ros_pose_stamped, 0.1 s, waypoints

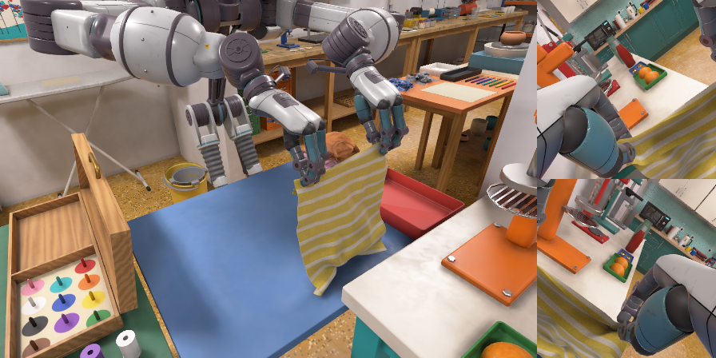R 880 -269 264, 24 1 -97, 97 7 24, 0, tips 21 54 151, 29 70 154, 6 67 152. L 883 -66 266, 24 0 -97, -96 14 -23, 0, tips 22 -53 151, 25 -71 154, 6 -64 152. Base. Camera 1302 -621 585, -73 46 -51, 55 83 -5
right_pose: {position: {x: 0.8800, y: -0.2690, z: 0.2642}, orientation: {x: 0.678, y: 0.725, z: 0.085, w: 0.084}}
right_gripper: {position: 0.0000}
right_thumb: {thumb_x: 0.0214, thumb_y: 0.0538, thumb_z: 0.1509}
right_index: {index_x: 0.0294, index_y: 0.0698, index_z: 0.1537}
right_middle: {middle_x: 0.0064, middle_y: 0.0668, middle_z: 0.1524}
left_pose: {position: {x: 0.8826, y: -0.0664, z: 0.2660}, orientation: {x: -0.651, y: 0.750, z: -0.077, w: 0.090}}
left_gripper: {position: 0.0000}
left_thumb: {thumb_x: 0.0220, thumb_y: -0.0527, thumb_z: 0.1509}
left_index: {index_x: 0.0250, index_y: -0.0708, index_z: 0.1541}
left_middle: {middle_x: 0.0057, middle_y: -0.0644, middle_z: 0.1518}
base: {forward: 0.0000, left: 0.0000, turn_left: 0.000}

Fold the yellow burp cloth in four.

right_pose: {position: {x: 0.8474, y: -0.2694, z: 0.2415}, orientation: {x: 0.678, y: 0.725, z: 0.088, w: 0.087}}
right_thumb: {thumb_x: 0.0260, thumb_y: 0.0810, thumb_z: 0.1375}
right_index: {index_x: 0.0289, index_y: 0.0486, index_z: 0.1444}
right_middle: {middle_x: 0.0062, middle_y: 0.0604, middle_z: 0.1490}
left_pose: {position: {x: 0.8502, y: -0.0669, z: 0.2443}, orientation: {x: -0.650, y: 0.749, z: -0.080, w: 0.096}}
left_thumb: {thumb_x: 0.0258, thumb_y: -0.0807, thumb_z: 0.1371}
left_index: {index_x: 0.0286, index_y: -0.0473, index_z: 0.1442}
left_middle: {middle_x: 0.0066, middle_y: -0.0592, middle_z: 0.1494}
base: {forward: -0.0006, left: 0.0000, turn_left: 0.000}
